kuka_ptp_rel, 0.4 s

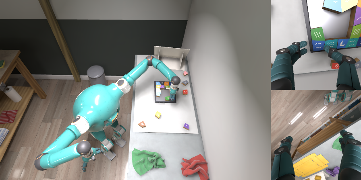R joints 155 106 -88 118 126 -115 -39, 333 -341 260, 0 0 -100, 0 100 0, 126, tips 0 -75 146, 12 74 147, -12 74 147. L joints 128 111 -100 103 -77 91 135, 419 491 89, -3 4 -100, -46 89 5, 47, tips 0 33 145, 12 -32 147, -12 -32 146. Torso joints 391. Base. Camera 756 -408 1412, -39 46 -80, 78 62 -2

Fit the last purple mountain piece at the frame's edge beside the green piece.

R: PTP_REL {A1 0.18, A2 -0.02, A3 0.14, A4 -0.12, A5 0.10, A6 -0.21, A7 0.06}
L: PTP_REL {A1 3.81, A2 -17.11, A3 -6.24, A4 -13.77, A5 5.49, A6 -5.52, A7 -6.89}
L: GRIP(47.8)
SET_torso({t1 -1.0})
